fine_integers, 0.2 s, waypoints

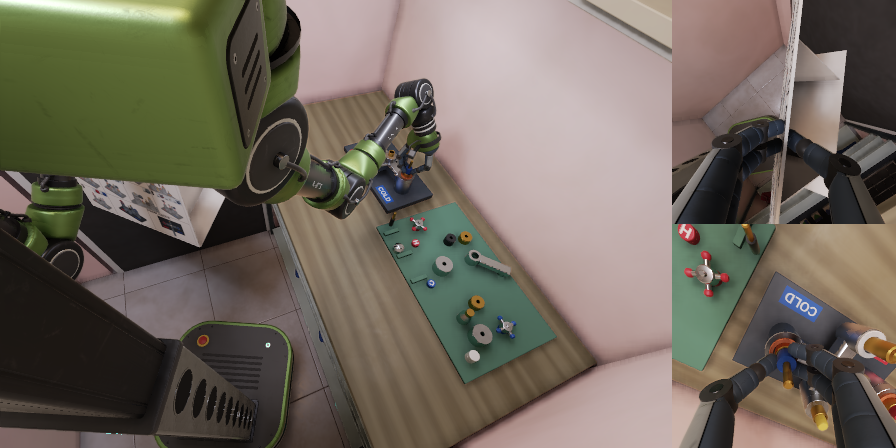R 532 -573 969, 1 6 -100, 45 89 6, 10, tips 0 -14 145, 12 13 146, -12 13 146. L 405 224 1072, -4 28 -96, 94 -32 -13, 0, tips 0 7 144, 12 -6 146, -12 -7 146. Base. Camera -175 -321 1671, 56 -4 -82, 5 -100 8
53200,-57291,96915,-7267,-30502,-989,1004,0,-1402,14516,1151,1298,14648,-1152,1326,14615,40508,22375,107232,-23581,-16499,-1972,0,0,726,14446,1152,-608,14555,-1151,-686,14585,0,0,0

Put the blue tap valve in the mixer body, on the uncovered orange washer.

53091,-57322,96303,-7451,-30433,-847,1391,0,-1602,14416,1151,1598,14648,-1151,1626,14615,40583,22239,107320,-23583,-16443,-2056,0,0,-1735,12991,1152,1771,13127,-1151,1546,13353,-3,27,1
